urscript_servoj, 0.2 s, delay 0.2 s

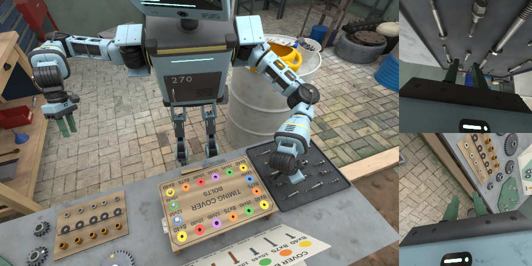R joints 100 110 -73 129 89 -71 120, 344 -498 266, 43 0 -90, 89 -16 42, 33. L joints 82 41 -79 80 -136 109 -46, 519 413 60, -10 62 -77, -99 -14 1, 31. Torso joints 464. Base. Camera 886 -35 838, -64 5 -77, 10 99 -2
servoj([1.7460, 1.9235, -1.2712, 2.2551, 1.5592, -1.2374, 2.0975]) # right
rq_move(179) # right
servoj([1.4304, 0.7131, -1.3704, 1.3892, -2.3685, 1.8990, -0.7972]) # left
rq_move(184) # left
set_torso([0.464])
set_base([0.000, 0.000, 0.0000])

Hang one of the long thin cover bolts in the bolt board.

servoj([1.7468, 1.9232, -1.2693, 2.2556, 1.5598, -1.2389, 2.0981]) # right
servoj([1.4119, 0.7118, -1.3595, 1.3829, -2.3855, 1.8905, -0.8004]) # left
set_base([0.000, 0.000, -0.0001])
